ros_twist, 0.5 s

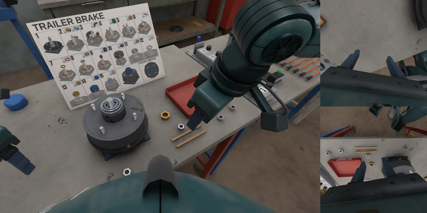R 321 -90 176, 16 15 -98, -68 73 0, 46. L 243 332 109, -9 1 -100, -25 -97 1, 78. Base. Camera 108 0 453, 66 0 -75, 0 -100 0

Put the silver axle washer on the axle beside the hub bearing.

right_twist: {linear: {x: 0.000, y: 0.000, z: 0.000}, angular: {x: 0.00, y: 0.00, z: 0.00}}
right_gripper: {position: 0.046}
left_twist: {linear: {x: -0.144, y: 0.184, z: -0.081}, angular: {x: -0.02, y: 0.09, z: 1.24}}
left_gripper: {position: 0.078}
cmd_vel: {linear: {x: 0.000, y: 0.000}, angular: {z: 0.000}}
